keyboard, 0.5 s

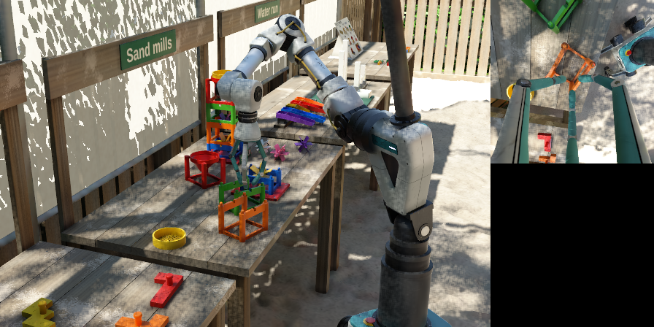R 6 732 1841, -1 100 0, 77 1 -63, 30, tips 0 -21 199, 19 11 199, -18 11 199. Base. Camera 903, 0 34 94, 100 0 0

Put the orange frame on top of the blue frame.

> d13 f27 s14 e1 x1
